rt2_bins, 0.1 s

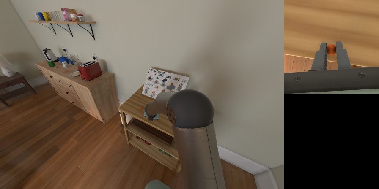R 470 367 850, 43 9 -90, 22 -98 0, 16. Base. Camera 6 194 1486, 67 39 -63, 51 -86 0

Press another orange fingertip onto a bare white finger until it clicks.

0 137 120 145 127 129 139 255 128 128 128
